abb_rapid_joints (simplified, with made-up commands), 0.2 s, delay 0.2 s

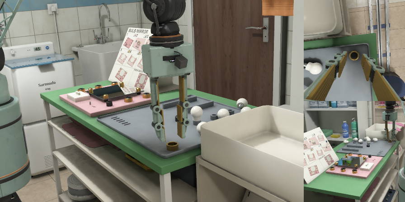R joints 64 41 94 0 45 -139, 387 -740 61, 0 0 -100, -97 26 0, 47. Torso joints 51. Base. Camera -170 -1557 430, 50 82 -27, 84 -54 -7
MoveAbsJ [64.1,40.8,94.4,-0.3,44.8,-139.1], v10, fine, tool0;
g_MoveTo 46.5;
Set_torso [50.7];
Set_base [0.0,0.0,0.0];

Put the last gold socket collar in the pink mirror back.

MoveAbsJ [64.2,42.1,95.5,-0.1,42.1,-139.3], v80, fine, tool0;
Set_base [0.0,0.1,0.0];
